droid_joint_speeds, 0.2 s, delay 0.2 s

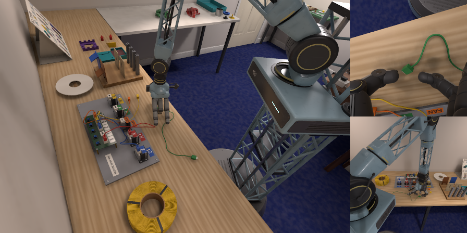R joints 20 55 1 119 -8 6 -111, 554 -175 27, 0 0 -100, -16 99 0, 38, tips 0 -32 158, 30 121 160, 0 29 160, -30 125 157. Torso joints 665. Base. Camera 601 589 762, -14 -68 -72, -99 7 12

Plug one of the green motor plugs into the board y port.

[0.01, -0.12, 0.01, 0.05, -0.02, 0.07, 0.02, 0.75, 0.000, 0.000, 0.000, 0.000, 0.000, 0.000, 0.000, 0.000, 0.000, 0.000, 0.000, 0.000, 0.000, 0.000, 0.000, 0.00]
